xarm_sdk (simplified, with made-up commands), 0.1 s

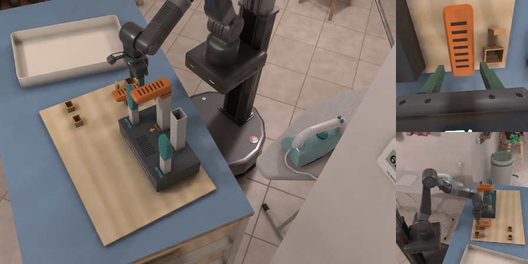R 522 -20 116, 0 0 -100, -22 -98 0, 64. Base. Camera 1171 887 1278, -45 -40 -80, -72 69 6
arm.set_servo_cartesian([522.5, -20.3, 115.5, -179.9, -0.2, -12.5])
arm.set_gripper_position(493)
base.move(0.0, 0.0, 0.0)

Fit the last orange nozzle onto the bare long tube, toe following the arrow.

arm.set_servo_cartesian([521.9, -20.7, 110.0, -179.9, -0.2, -12.5])
base.move(0.0, 0.1, 0.0)
